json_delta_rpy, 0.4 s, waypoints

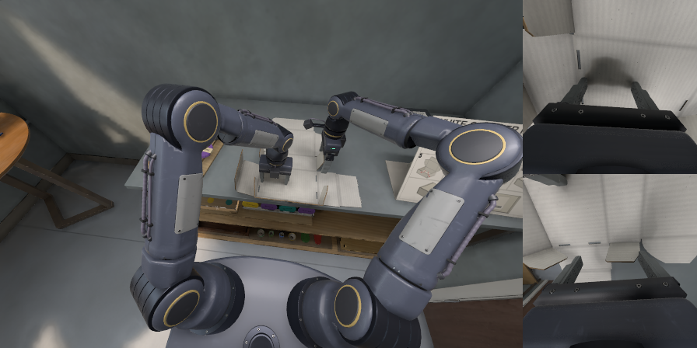R 539 -168 75, -6 0 -100, 100 -2 -6, 104. L 461 9 15, 0 0 -100, -1 -100 0, 82. Base. Head 7 54. Camera 44 8 635, 58 7 -81, 12 -99 0

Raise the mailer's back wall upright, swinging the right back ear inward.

{"right": {"position": {"x": -40.9, "y": -0.2, "z": 16.8}, "rotation": {"roll": 0.0, "pitch": 1.2, "yaw": 0.1}, "grip": 0.93}, "left": {"position": {"x": -0.1, "y": 0.6, "z": -12.6}, "rotation": {"roll": 0.0, "pitch": 0.1, "yaw": 0.0}}, "base": {"forward": -0.1, "left": 0.0, "turn_left": 0.0}, "head": {"pan": 0.1, "tilt": 0.0}}
